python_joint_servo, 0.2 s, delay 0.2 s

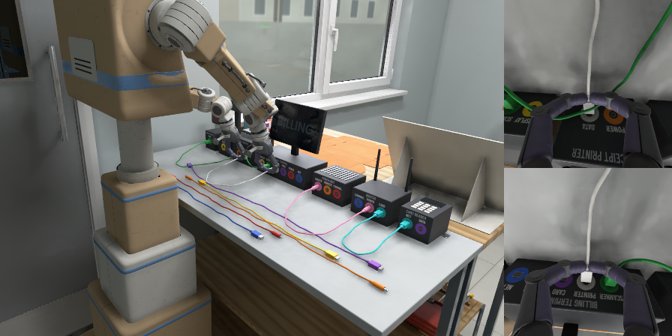R joints 48 -4 -60 39 -43 -54 0, 474 -88 833, 27 -5 -96, -3 100 -6, 1, tips 0 -10 130, 0 8 130. L joints 34 1 -39 55 -31 -60 -21, 475 93 832, 30 -10 -95, -2 99 -11, 1, tips 0 10 130, 0 -8 131. Torso joints 645. Base. Camera -464 -1074 1373, 61 70 -36, 76 -65 2
right.servo_j([0.832, -0.073, -1.039, 0.685, -0.747, -0.948, -0.005])
right.gripper.move(0.001)
right.move_thumb(0.000, -0.010, 0.130)
right.move_index(0.000, 0.008, 0.130)
left.servo_j([0.593, 0.010, -0.673, 0.952, -0.549, -1.044, -0.366])
left.gripper.move(0.001)
left.move_thumb(0.000, 0.010, 0.130)
left.move_index(0.000, -0.008, 0.131)
torso.move(0.645)
base.move(0.000, 0.000, 0.000)

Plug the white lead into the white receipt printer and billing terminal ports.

right.servo_j([0.878, -0.124, -1.028, 0.544, -0.694, -0.890, -0.084])
right.gripper.move(0.000)
right.move_thumb(0.000, -0.005, 0.127)
right.move_index(0.000, 0.000, 0.125)
left.servo_j([0.644, -0.015, -0.668, 0.859, -0.527, -1.003, -0.394])
left.gripper.move(0.000)
left.move_thumb(0.000, 0.005, 0.128)
left.move_index(0.000, 0.001, 0.126)
